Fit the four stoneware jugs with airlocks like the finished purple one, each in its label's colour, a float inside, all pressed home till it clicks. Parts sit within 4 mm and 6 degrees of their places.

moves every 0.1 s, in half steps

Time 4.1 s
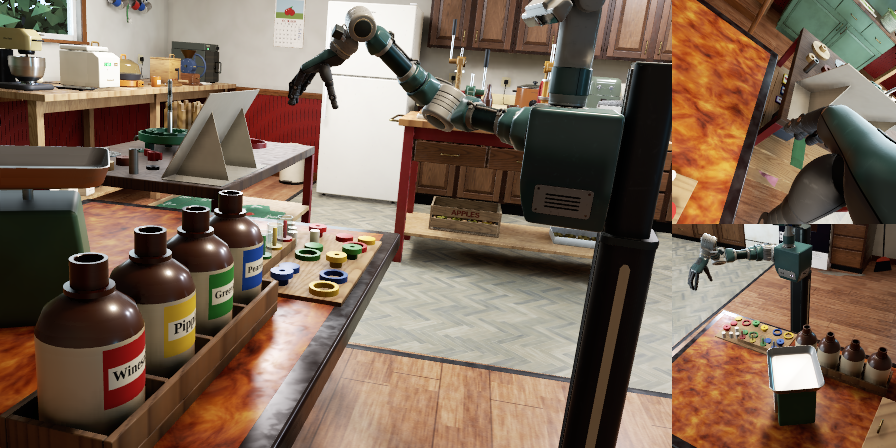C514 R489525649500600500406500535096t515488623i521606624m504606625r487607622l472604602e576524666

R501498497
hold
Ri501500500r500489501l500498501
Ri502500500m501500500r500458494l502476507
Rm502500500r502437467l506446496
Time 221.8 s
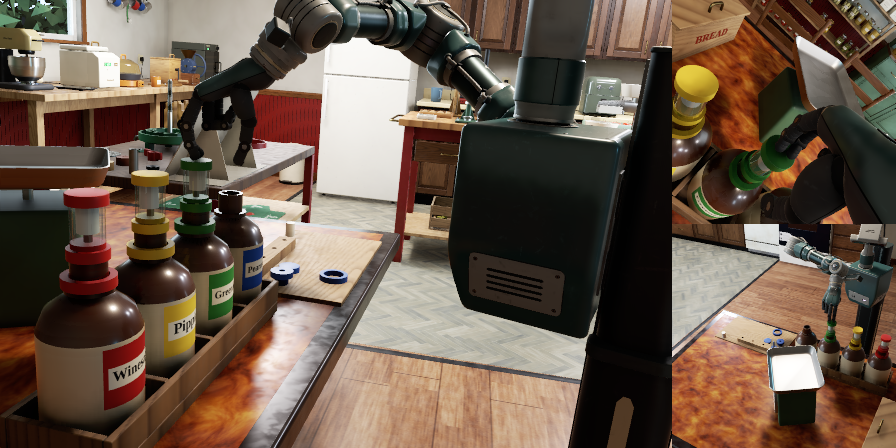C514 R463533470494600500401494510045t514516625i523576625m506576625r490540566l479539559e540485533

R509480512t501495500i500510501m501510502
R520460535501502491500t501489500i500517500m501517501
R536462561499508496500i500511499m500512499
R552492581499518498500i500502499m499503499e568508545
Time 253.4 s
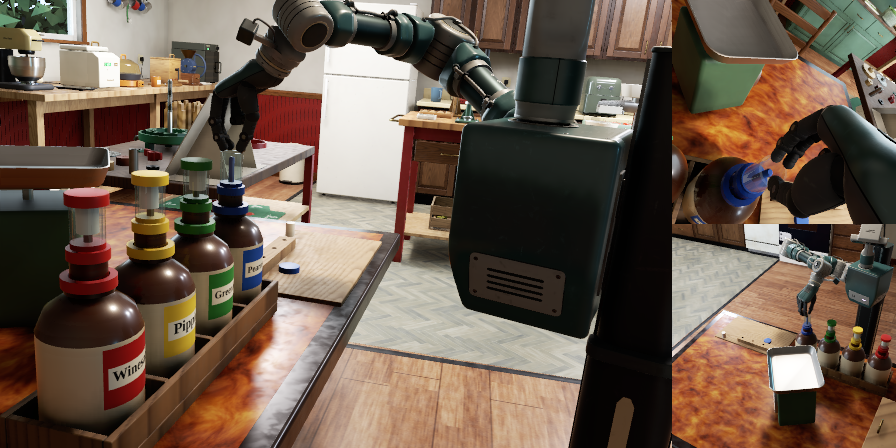C514 R464534500498600500415498552013t515534623i523562625m506563625r491540566l479539559e548491542

R499532498
R499506498r499500497l501500497
R499484515t500502500i500498500m499500500l500500499
R505462541t500496501i500502501m500505501r500500501l500500501
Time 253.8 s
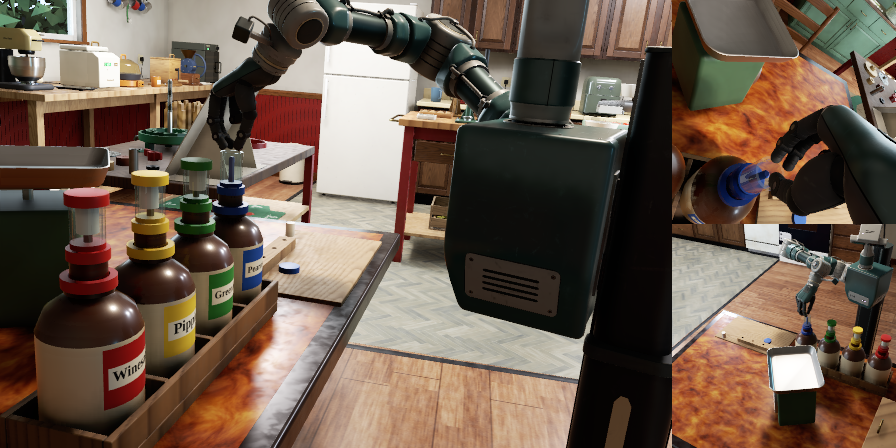C514 R463532503500600500415500552009t516537623i524561624m506561624r490540562l479539556e548491542

R515462572502504499500t499488501i500508501m500509501r500500502l500500503e544500520
R520488591503510501500t500487502i500509501m501509501r500500502e549512528
R518520602500514500500t500491501r500500502e547528533
R515536606500516500500r500500502l500500501e545536534
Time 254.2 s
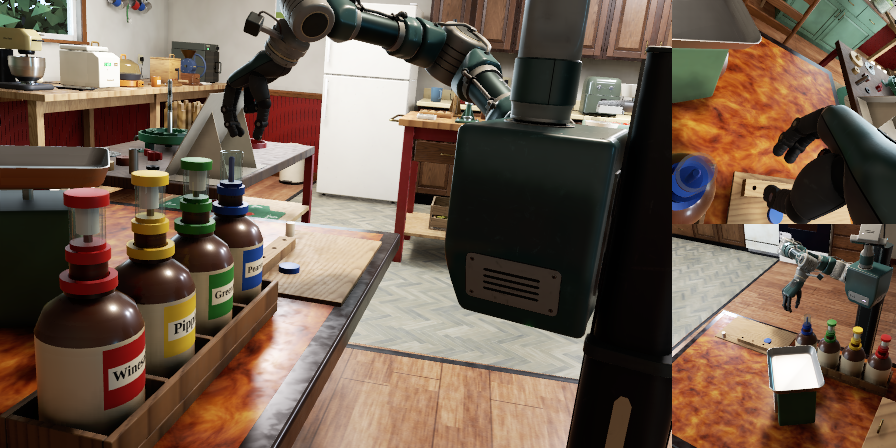C514 R467531522500600500419501558031t515524624i524570625m507570625r490540565l479539559e558493547

R515540606500516500500e544538530
R516540603502514499500e540538527
R518542602502514499500e537538524
R517544601503514501500e536536521
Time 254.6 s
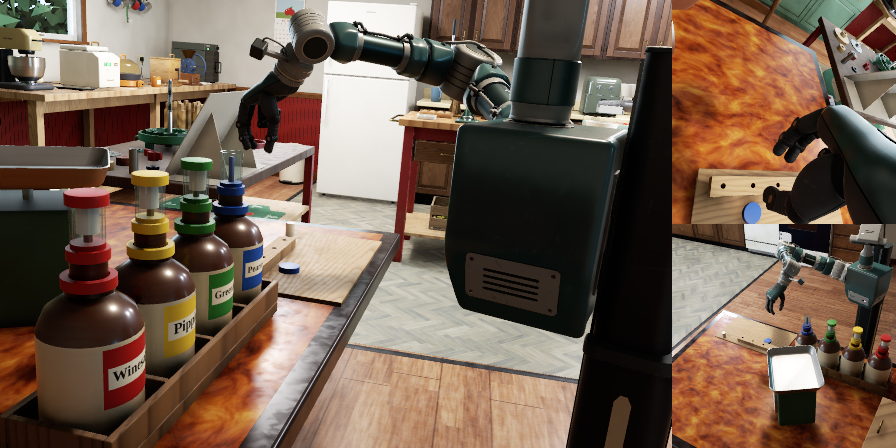C514 R470540544501600500425500566032t515523624i524570626m507571625r490540566l479539559e566501553

R515546601501516502500e532534518
R515546601500516500500e527532515
R515548601500516500500e520532514
R516550599502514499500e520532512
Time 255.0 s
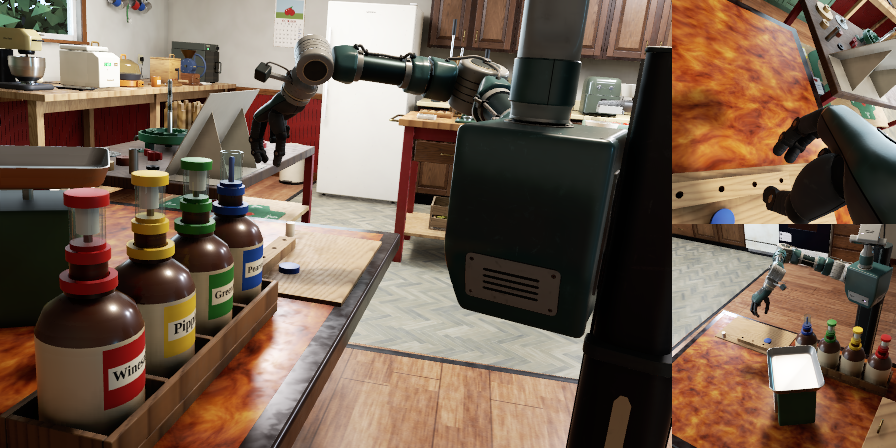C514 R472550565500600500433501574032t515523624i524570626m507571625r490540566l479539559e571507556

R516552599503514501500e514528510
R516550597501514502500
R516552597500516500500
R516554597500516500500
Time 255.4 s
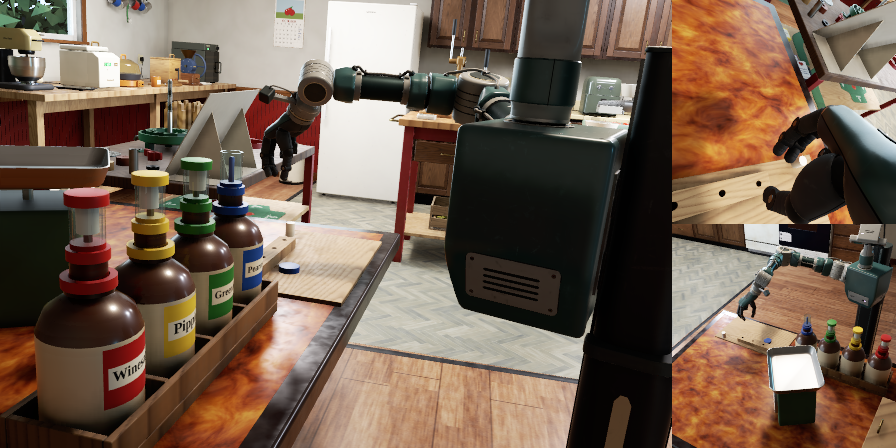C514 R475560586500600500441501580032t515523624i524570626m507571625r490540566l479539559e573513558

R514554598502514499500
R516554597503514501500
R515556595503514501500e477524502
R515558595501516502500
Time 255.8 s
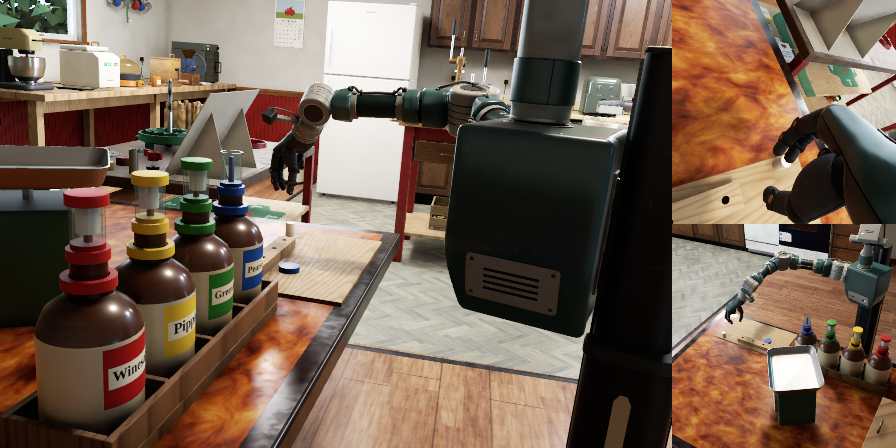C514 R478572606500600500449500586032t515523624i524570626m507571625r490540566l479539559e571518559

R514558593500516500500
R513562591500514500500
R511556579503512501500
R511546562503510501500
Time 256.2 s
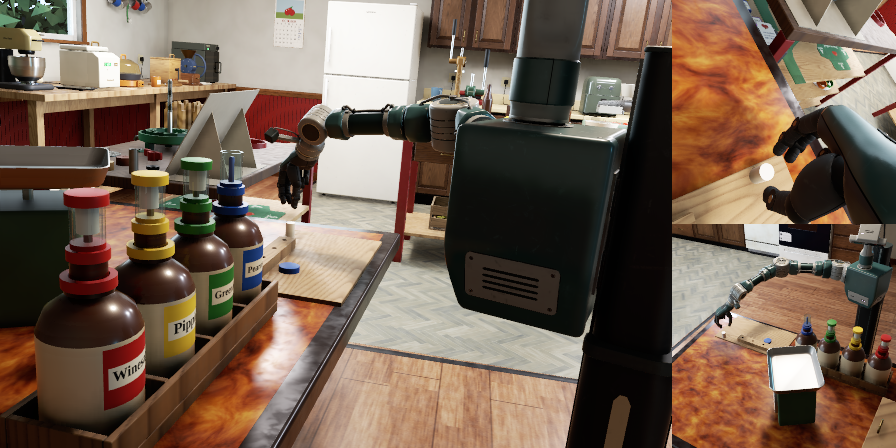C514 R480584624500600500457500590032t515523624i524570626m507571625r490540566l479539559e563525558

R506530538
hold
hold
R502496495
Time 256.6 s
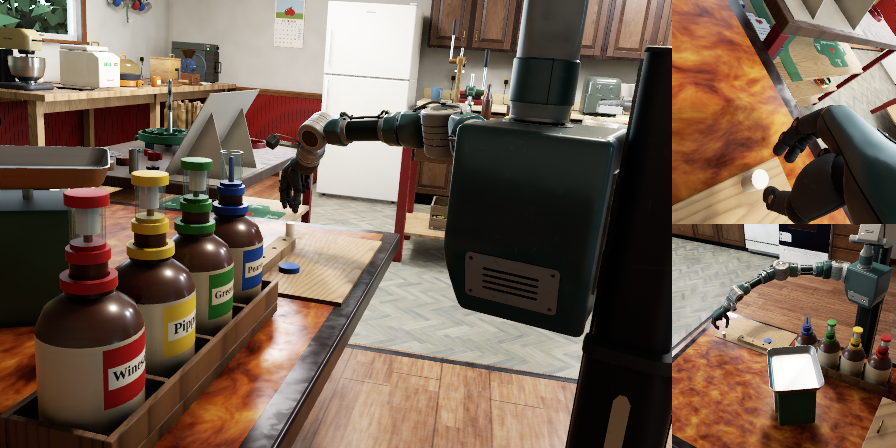C514 R481587628500600500458500591032t515523624i524570626m507571625r490540566l479539559e559528557

R503498497
hold
hold
R500514496t500503500i500499500m500499500
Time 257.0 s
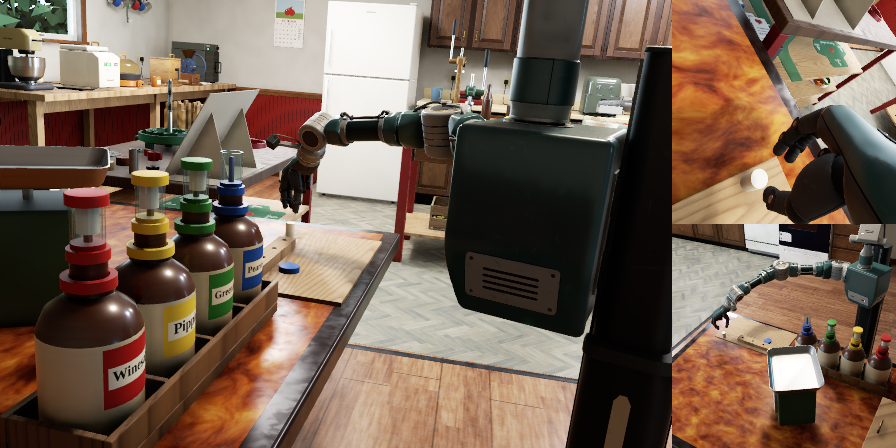C514 R481587628500600501458500591032t515523624i524570626m507571625r490540566l479539559e559528557

R500532496498500501500t500507499i500497499m500497499r500500498l500500499
R502542495t500502500i500499500m500499500r499500500l501500500
R502540495t500505499i500497500m500498500r500500499l500500499
R502530495t500498500i500500501m500499500r500500501l500500501
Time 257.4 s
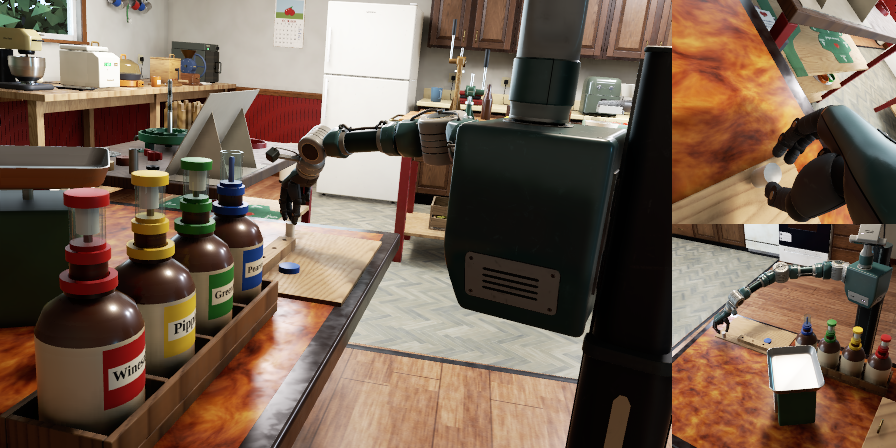C514 R481595628500600500458500591024t515528624i524568625m507568625r490540565l479539559e558532557

R502520495m500499500e492506497
R502510495i500501500
hold
hold
Rt500502501i500496500m500498501
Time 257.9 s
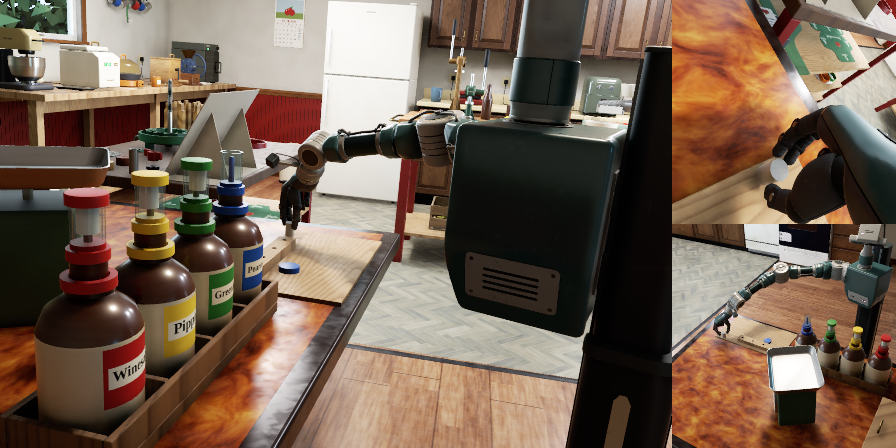C514 R481597628500600500458500591027t515526624i524569626m507568625r490540566l478539560e558532557

Rt500504501i500494500m500496501
Rt500505500i500494500m500495500
Rt500506500i500494500m500494500
Rt500501500i500498500m500494500
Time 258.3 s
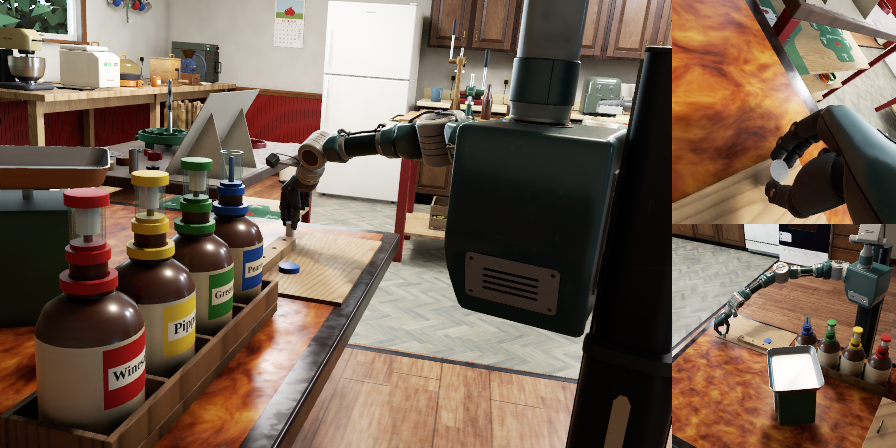C514 R481597628500600500458500591018t515529625i524563626m507563626r490540566l478539560e558532557

Rm500494500
Rt501506499i499496499m500499499
Rt501512497i499494498m499499498r500500497l501501498
Rt500509498i500496499
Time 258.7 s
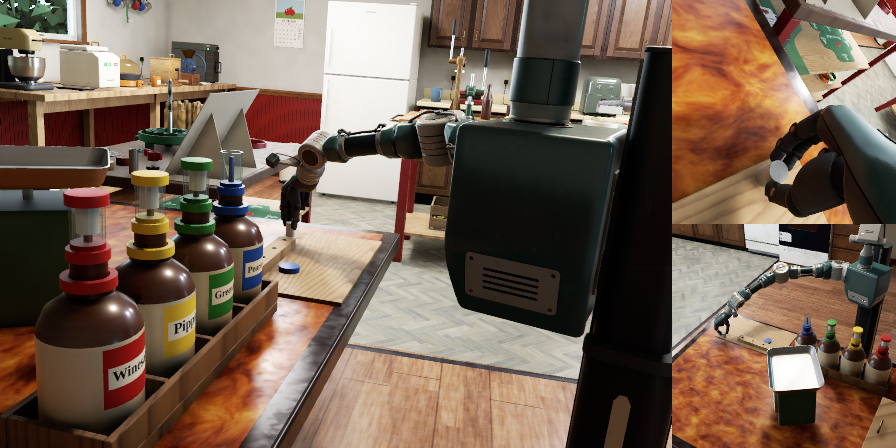C514 R481597628500600500458500591016t515530625i524562626m506561625r490540565l479539559e558532557

Rm500498499r500500497l501500497
Ri499495499r500500497l500500498
Rl500500498
hold
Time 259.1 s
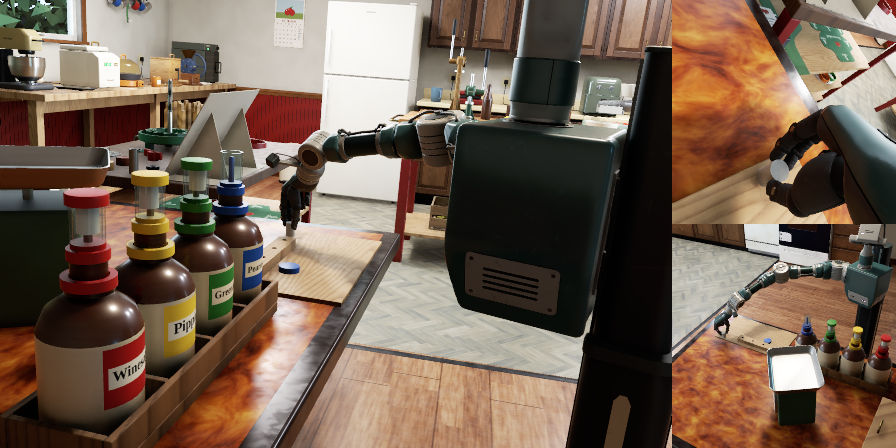C514 R481597628500600500458500591016t514530625i524562626m506561625r490540561l479540556e558532557

Rt501507498r500501498l500501498
hold
hold
R502496495m500497499r500501499
Rt502507498
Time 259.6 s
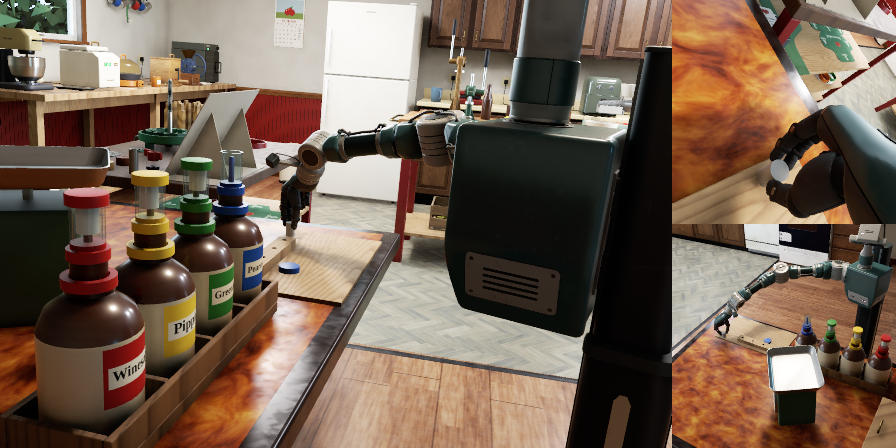C514 R481597628500600500458500591016t514530625i524562626m507561625r490541560l478541554e558532557

Rl500500499
Rt501508498
Ri499494498r500500499
hold
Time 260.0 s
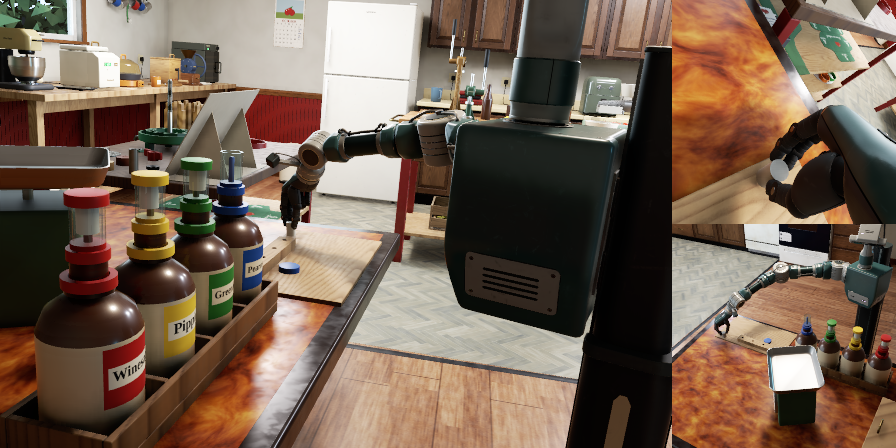C514 R481597628500600500458500591016t515530624i524562626m507561625r490542559l478541553e558532557

R500484494
R500458489r500501499l501500499
R498432473
R493416449502496499500
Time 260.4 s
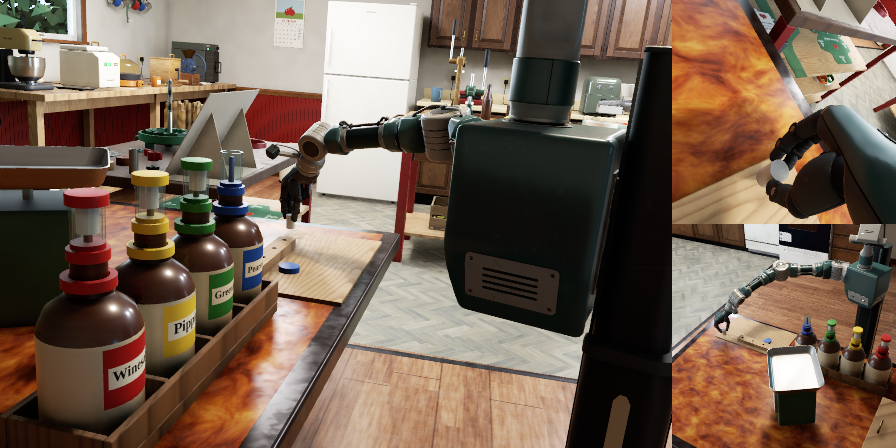C514 R481590626500600500459500591016t515530624i524561626m507561625r490542558l479541553e561529558

R491412426502490499500
R489414414500486500500
R487420411500486500500e532458500
R487424409500486500500
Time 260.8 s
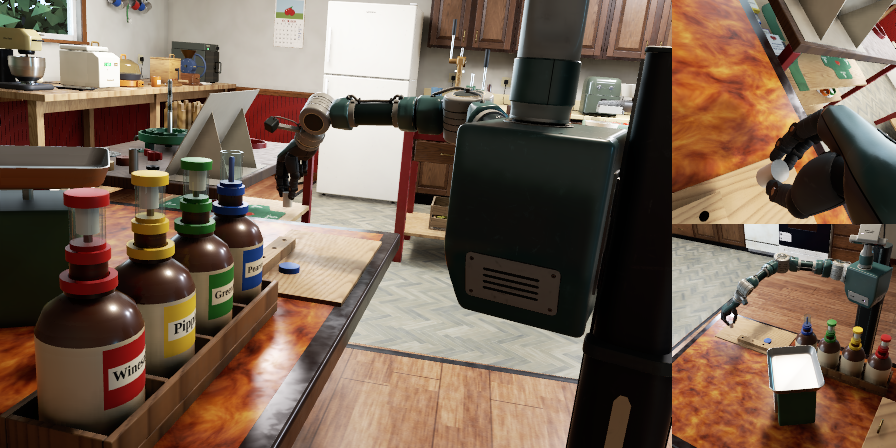C514 R479574610500600500451499587016t515530624i524561626m507561625r490542558l479541552e569520559

R488426406500486500500
R487428404498486501500
R486430402497486499500
R486432402499486498500
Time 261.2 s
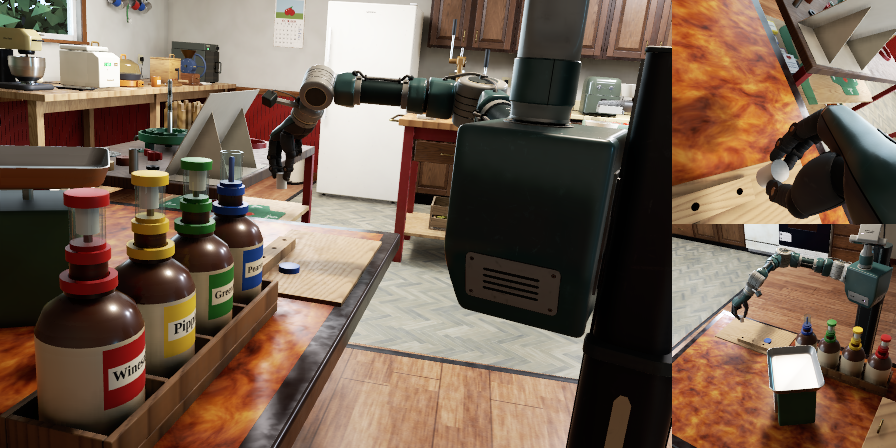C514 R476560591499600500443500582016t515530624i524561626m507561625r490542558l479541552e573514558

R486434401499486498500e497468493
R486436401500486500500e495466491
R485438399500486500500e492468490
R485440399500484500500e488472490
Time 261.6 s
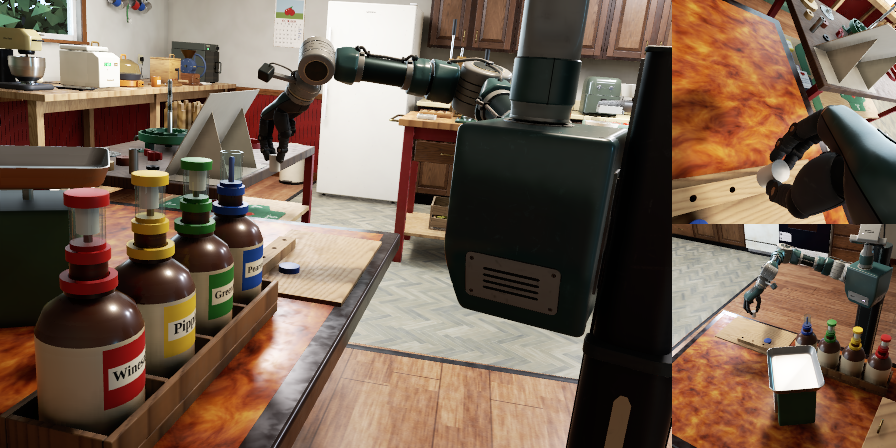C514 R473547572500600501435499576015t515530624i524561626m507561625r490542558l479541552e573508557

R484440397498484501500e480470488
R486442396498486501500e477468485
R485446394499486498500
R485446394499486498500
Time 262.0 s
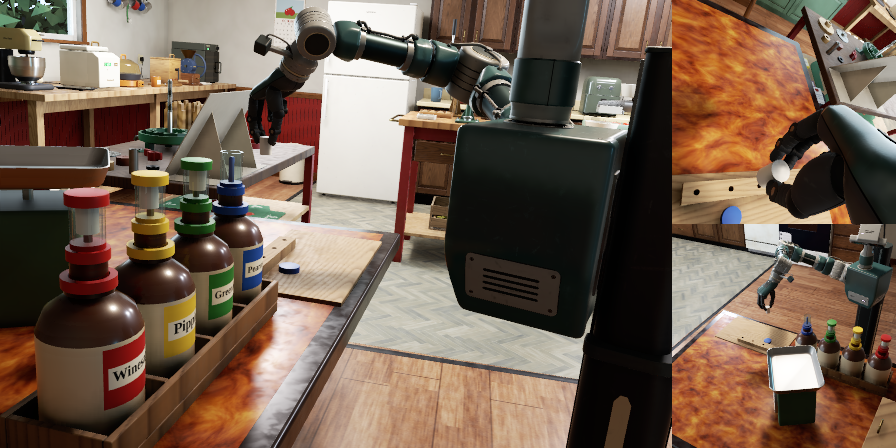C514 R471535551500600500428500569015t515530624i524561626m507561625r490542558l479541552e568501554

R485448392500486500500
R485452392500486500500e465464477
R484458391500486500500e462464474
R483462389500486500500e461464470
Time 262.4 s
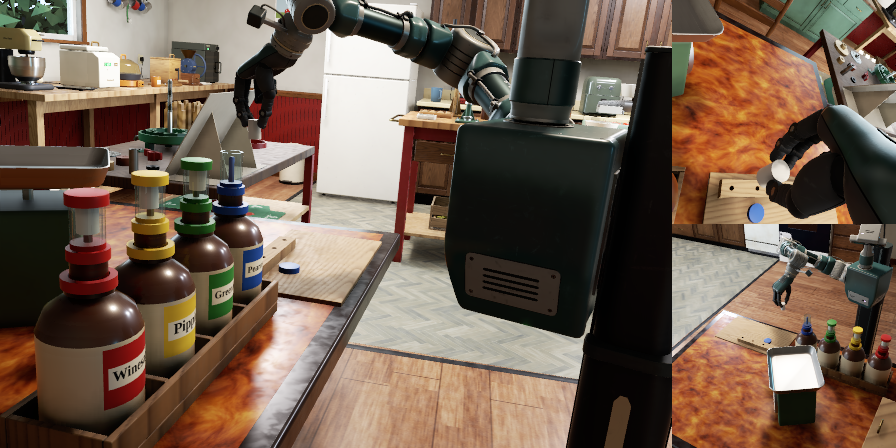C514 R467526529500600500421500562015t515530624i524561626m507561625r490542558l479541552e561493549

R482470387500486500500e457468467
R484476386500486500500e455470466
R487488398498488501500e458478469
R489500416498490501500e465486475
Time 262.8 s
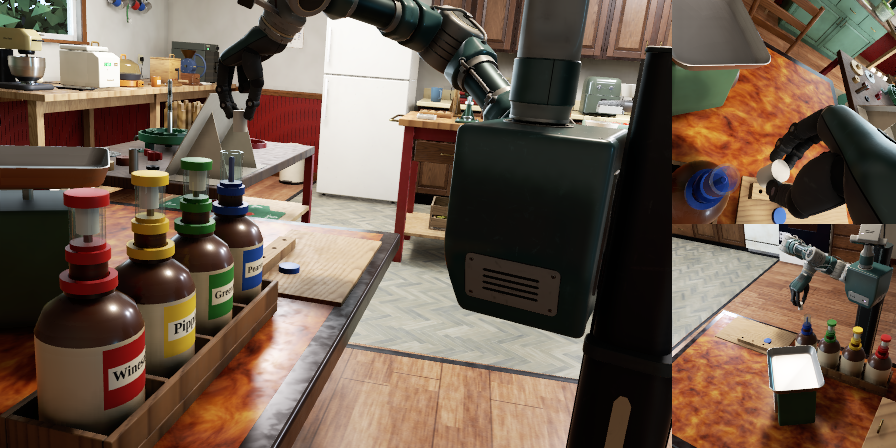C514 R464521507500600500416500554015t515530624i524561626m507561625r490542558l479541552e552487541

R494506445
hold
R500500494
hold
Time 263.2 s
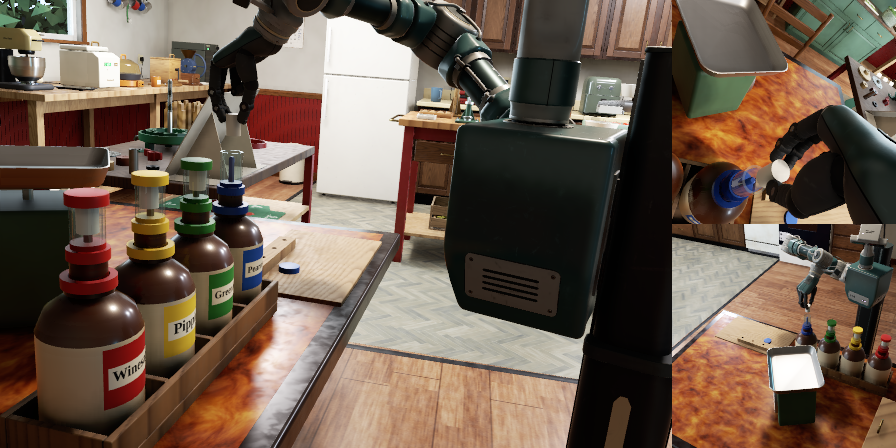C514 R463522501500600500415500552015t515530624i524561626m507561625r490542558l479541552e549486539

hold
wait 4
R499500496
hold
hold
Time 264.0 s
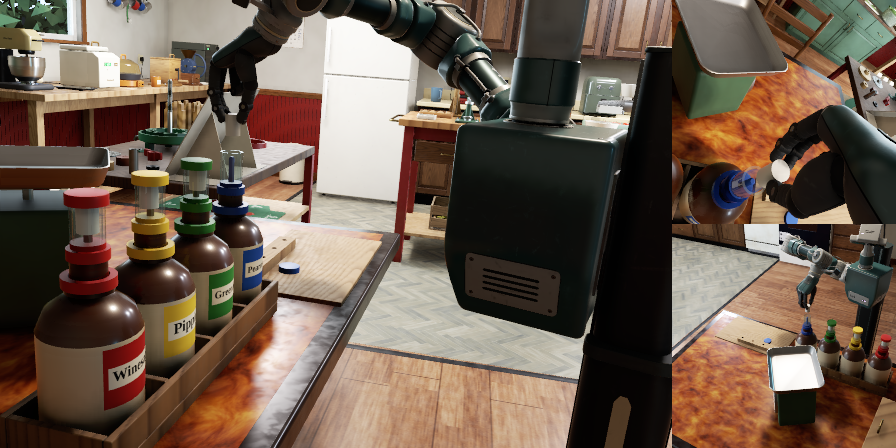C514 R463522501500600500415500552015t515530624i524561626m507561625r490542558l479541552e549486539

hold
R503512497501500504500
R503522497503500507500
R503528497503500507500
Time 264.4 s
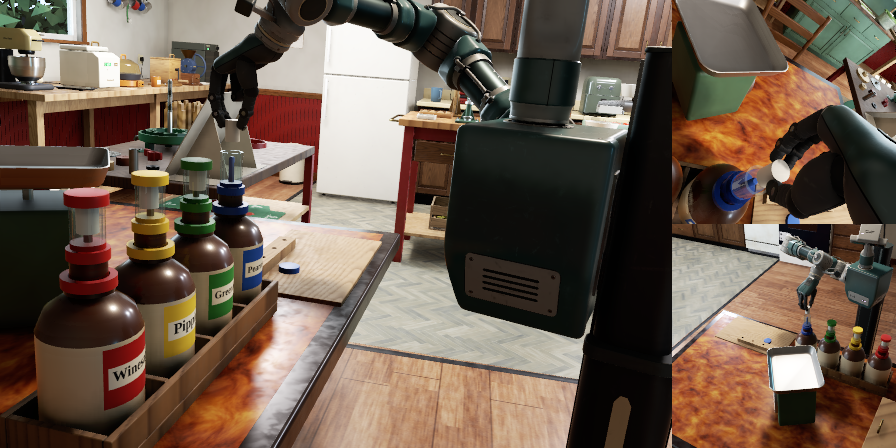C514 R463525501497600501415497552015t515530624i524561626m507561625r490542558l479541552e550487540

R503524497
R501524497
R501522497
R501524497
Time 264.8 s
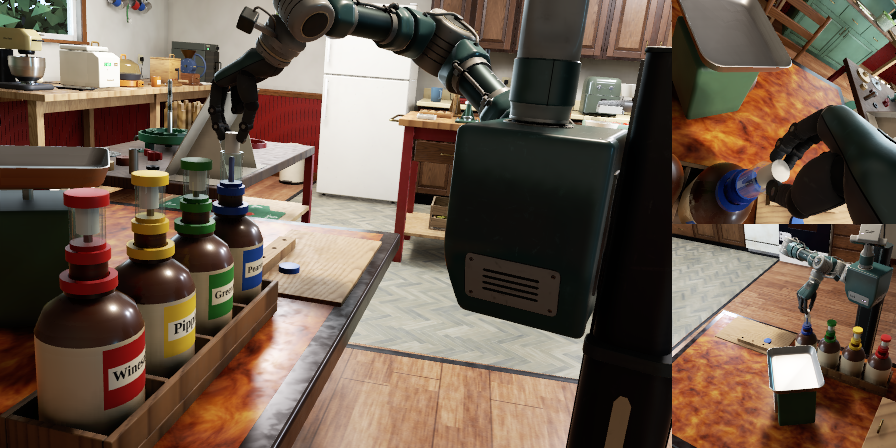C514 R463530501496600501415496552015t515530624i524561626m507561625r490542558l479541552e549489541

R501522497
R500520496
R500514496t502506499i499496499
R501508497t501502500i500499500m500499500
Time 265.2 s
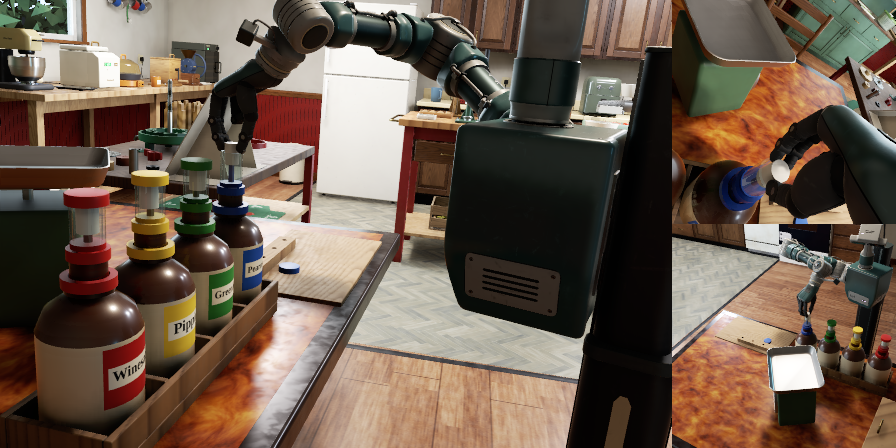C514 R463533501495600501415496552016t515530625i524561626m507561625r490542558l479541552e549491542

Rt500499500i500501500m500501500
R501504497i500502500m500502500
Rt500498500i500503500m500503500
Rt500498500i500503500m500503500
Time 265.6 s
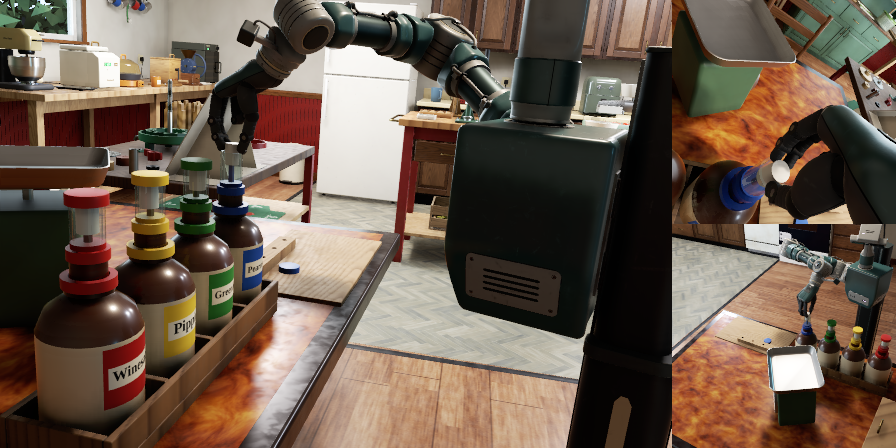C514 R463534501495600501415495552019t515528625i524562625m507563625r490542558l479541552e549491542

Rt500495500i500508500m500506500r500499501l500500501
Ri500508500m500507500r500500503l500498502
Rt500495499r500500504l501498503
Rt500497500i499500500m500505501r500500504l500499505
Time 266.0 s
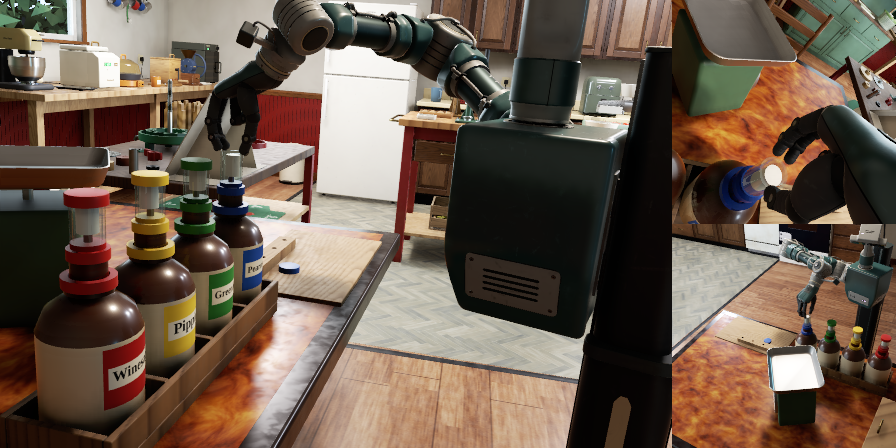C514 R463534501496600501415496552031t515523624i524570625m507569625r490542561l479539555e549491542

Ri500498500m500500501r499500503
Rt500502500m500498500
Rt500503500r500500502l500500502
hold
Rt500502500r500499501
Rr500499501
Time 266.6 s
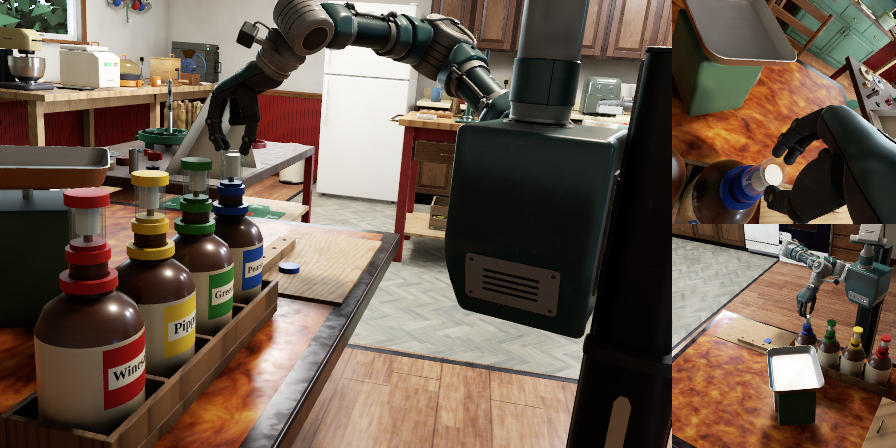C514 R463534501496600501415496552028t515524624i524568625m507568625r490542565l478539560e549491542

R502486499t500494500i500507500m500506500
R504464505t501487500i500512500m500512500r500499501e514484497
R513462527501506502500t501487500i500512500m500512500
R525486559500514500500t500493500
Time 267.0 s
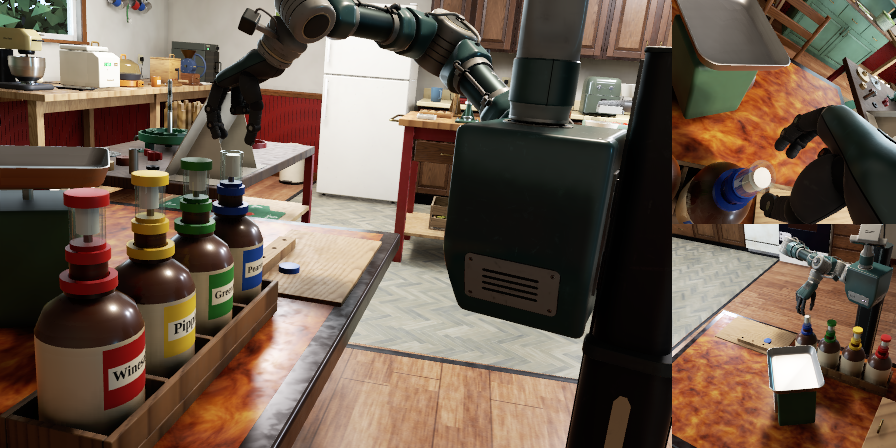C514 R464529503495600501416495553050t515514625i524579625m507579625r490540566l478539560e551489542

R532522584500524500500
R534544590499532498500
R533556581499538498500e535524525
R530562574499538498500
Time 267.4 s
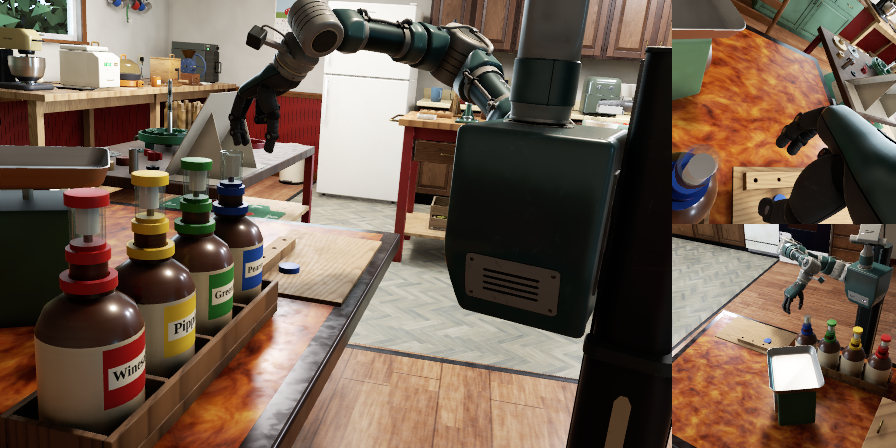C514 R471536521496600501428497570054t515512625i524581625m507581625r490540566l478539560e560494548

R530566572502538499500
R530570572501538497500
R528574568499540498500
R526576567499540498500e513532517
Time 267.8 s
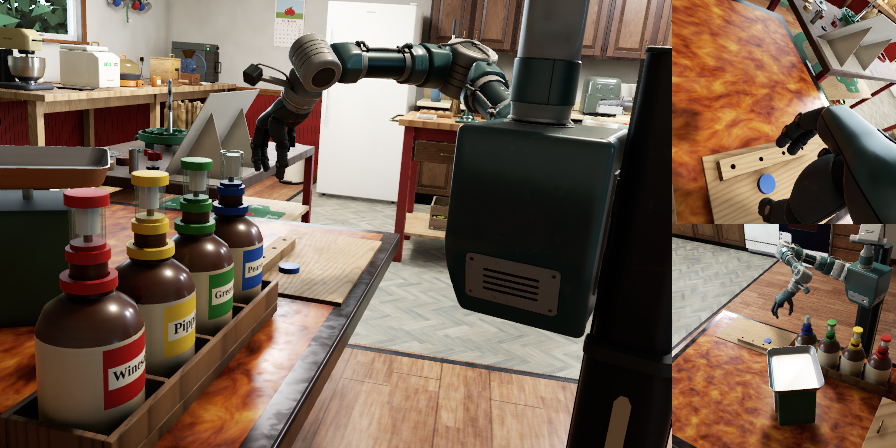C514 R476550536498600501450498586054t515512625i524581625m507581625r490540566l478539560e564501553

R524578564500538500500e507530512
R525580561500538500500
R524584557499538498500
R523588555499538498500
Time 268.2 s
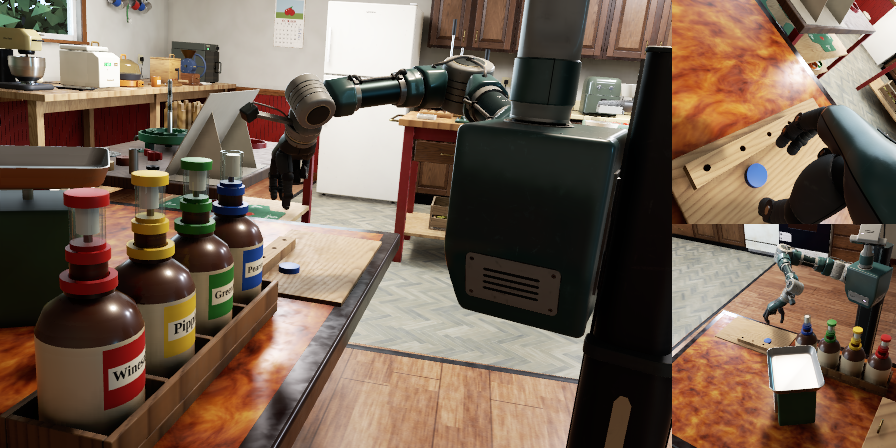C514 R481567549499600501475499597054t515512625i524581625m507581625r490540566l478539560e564508555

R521588550499538498500e488536507
R520590546499538498500e482536505
R514582537502532499500e482532503
R513572527502524499500
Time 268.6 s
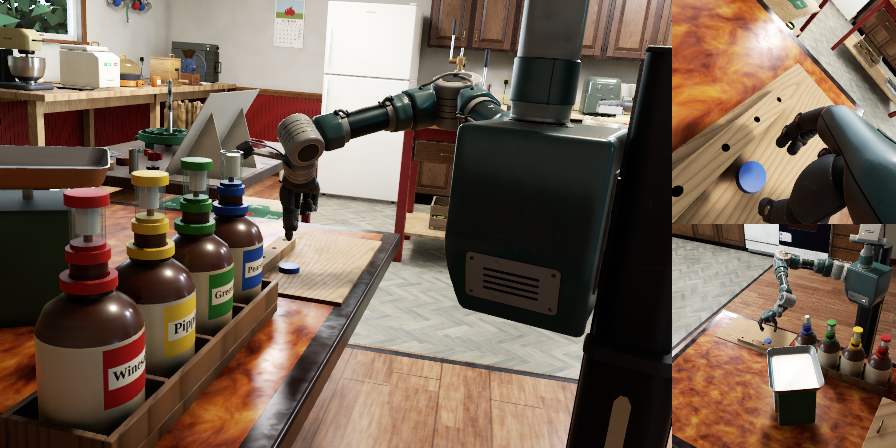C514 R485585559500600500500500600054t515512625i524581625m507581625r490540566l478539560e561515556

R508548514500514500500
R504520505
hold
hold
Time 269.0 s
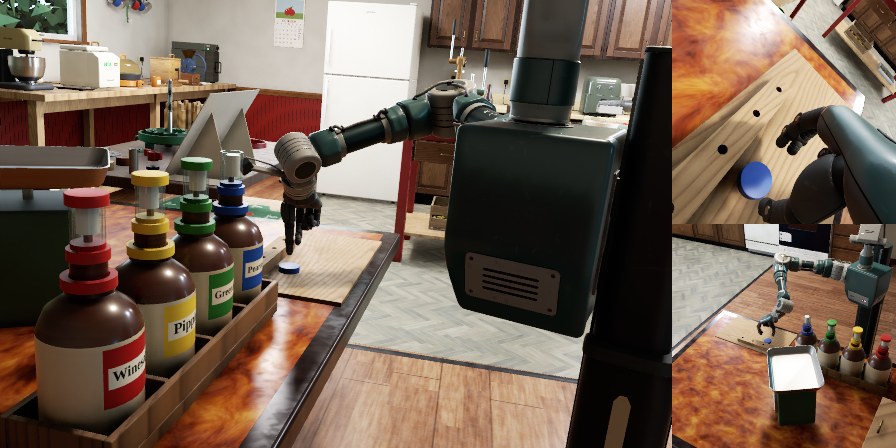C514 R486592562500600500506500600054t515512625i524581625m507581625r490540566l478539560e560518557

hold
R499516496t500503500i500498500m500497500
R500536494t500505500m500498500
R500548494t500502500
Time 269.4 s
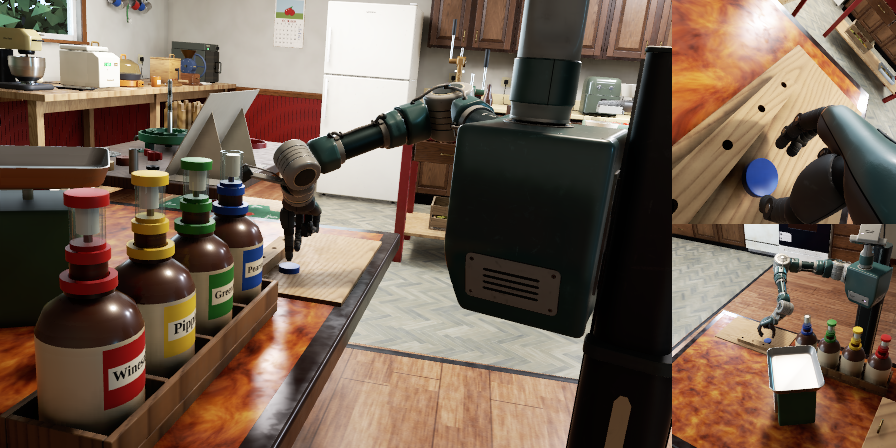C514 R486596561500600500506500600049t515515625i524580625m507580625r490540566l478539560e559519557

R500544494t500503500i500498500m500498500
R500536496t500499500i500499500m500499500
R501526497
R501512497t500499500
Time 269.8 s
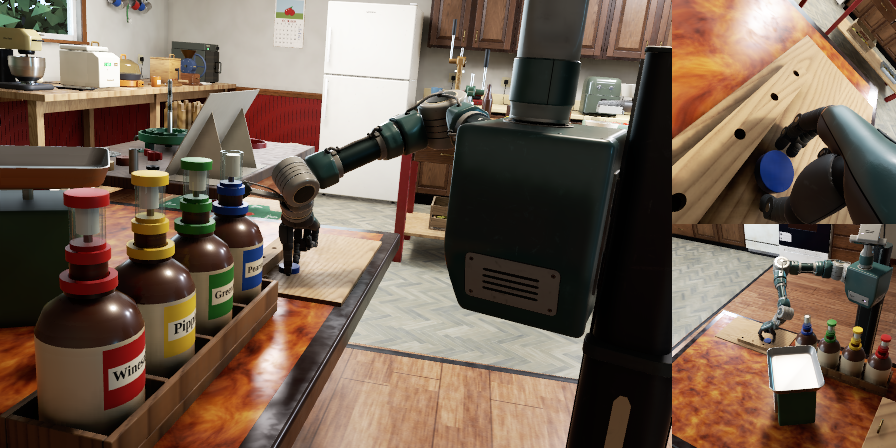C514 R485603561500600500506500600049t515515625i524579625m507578625r490540566l478539560e558523556

hold
hold
Rt500503500i500497500m500497500
Rt500508500i500492500m500492500
Rt500505500i500495500m500495500
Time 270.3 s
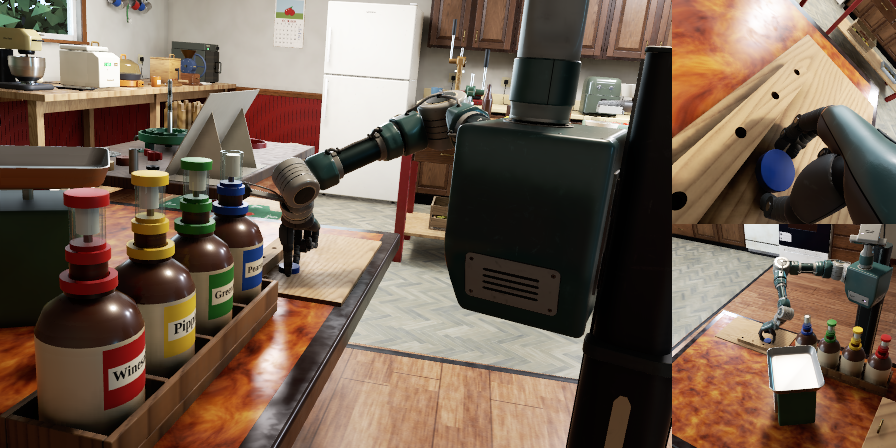C514 R485603561500600500506500600042t515517625i524575625m507575625r490540566l478539560e558524556

Rt500506499r500500499l501500499
Rt500508498i499498499m500499499r500500497l501500497
Rt500507499m500498499
Rt501506499i499495499m500496499r500500497l501500497
